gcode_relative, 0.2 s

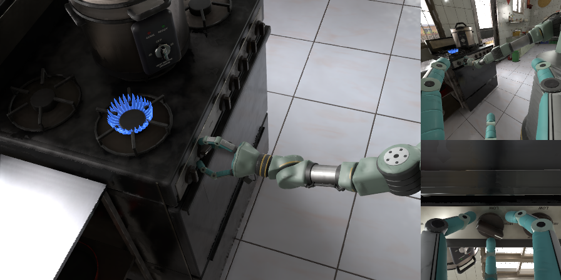R 718 -648 831, 70 -71 0, 61 61 50, 58, tips 0 -37 146, 32 18 146, -32 19 146. L 465 125 1022, -9 -99 -7, -92 6 38, 142, tips 0 82 147, 71 -41 147, -71 -41 147. Camera 920 136 1948, -16 -58 -80, -91 41 -11

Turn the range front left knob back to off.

T1 G91 G1 X0.2 Y-0.4 Z-0.4 A0.0 B0.0 C0.0 S57.8
